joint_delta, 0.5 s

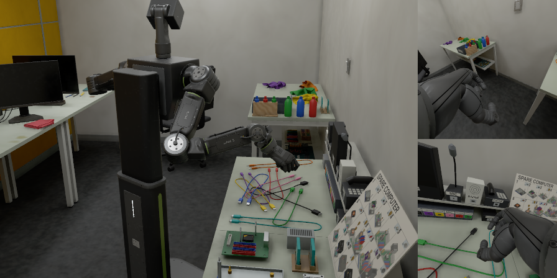R joints -49 5 63 132 32 -62 56, 159 -546 182, 41 4 -91, 10 -99 0, 15, tips 14 20 91, 14 59 91, 5 37 62, -9 34 56, -18 33 50. L joints -29 70 21 127 71 -47 43, 423 300 262, 4 -50 -87, -100 -9 0, 20, tips 14 -17 91, 14 -62 91, 5 -36 62, -8 -34 55, -18 -33 50. Torso joints 821. Base. Camera -1166 -1339 812, 71 64 -31, 66 -75 -2

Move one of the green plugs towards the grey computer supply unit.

R499500501500501501499501t500500500i500499500m500499500l500500499 L499499502502499499501500t500500500i500500500m500500500r500500500l501500499 B540527611
